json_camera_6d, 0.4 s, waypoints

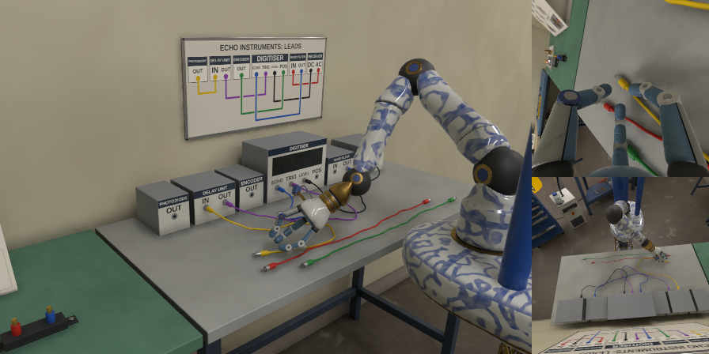R 34 162 1162, -80 60 1, 55 73 41, 30, tips 0 -23 146, 20 11 147, -20 11 146. Base. Camera 1435, 2 -95 -33
{"arm": {"position": [0.034, 0.162, 1.162], "rotation": [-0.242, -0.337, 0.910, 0.546, 0.728, 0.415], "gripper": 0.030, "thumb": [0.000, -0.023, 0.146], "index": [0.020, 0.011, 0.147], "middle": [-0.020, 0.011, 0.146]}, "base": [0.000, 0.000, 0.000]}

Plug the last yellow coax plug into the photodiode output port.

{"arm": {"position": [0.010, 0.167, 1.159], "rotation": [-0.294, -0.327, 0.898, 0.538, 0.720, 0.438], "gripper": 0.029, "thumb": [0.000, -0.023, 0.146], "index": [0.020, 0.011, 0.146], "middle": [-0.021, 0.011, 0.147]}, "base": [0.000, 0.000, 0.000]}
